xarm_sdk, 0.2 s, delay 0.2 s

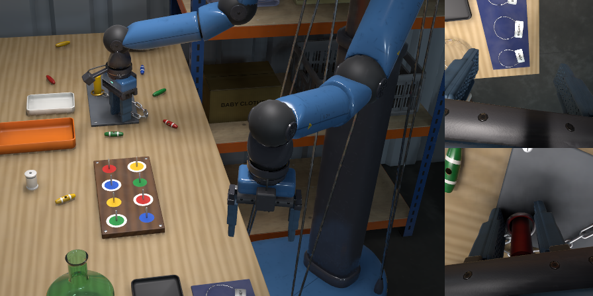R 345 -455 21, 0 0 -100, -5 -100 0, 38. L 605 300 250, 0 0 -100, -67 74 0, 94. Base. Camera 1361 928 1099, -59 -57 -57, -72 69 5
right.set_servo_cartesian([345.2, -455.2, 21.1, 179.8, 0.2, -2.6])
right.set_gripper_position(343)
left.set_servo_cartesian([605.0, 300.4, 249.6, 180.0, -0.2, -138.0])
left.set_gripper_position(850)
base.move(0.0, 0.0, 0.0)

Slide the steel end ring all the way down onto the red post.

right.set_servo_cartesian([345.5, -455.2, 20.7, 179.8, 0.2, -2.6])
right.set_gripper_position(461)
